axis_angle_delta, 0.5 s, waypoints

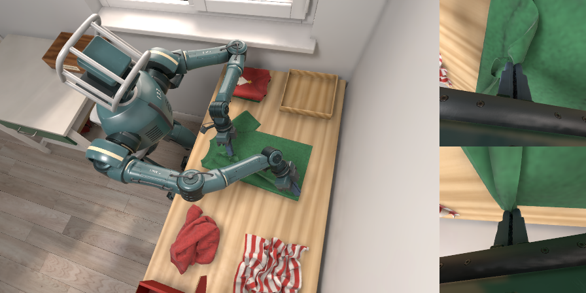R 695 -63 35, 59 -25 -77, 3 96 -29, 3. L 392 15 60, 27 -40 -88, -10 89 -44, 3. Base. Camera 633 -367 1045, -27 36 -89, 93 34 -14

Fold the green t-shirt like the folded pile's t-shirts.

right position: 0.0 0.7 -0.7; rotation: -0.99 -0.15 0.01 3.3; gripper: 0.0
left position: -0.1 3.1 -2.9; rotation: -0.89 -0.04 0.45 7.2; gripper: 0.0
base: 0.0 0.0 0.0
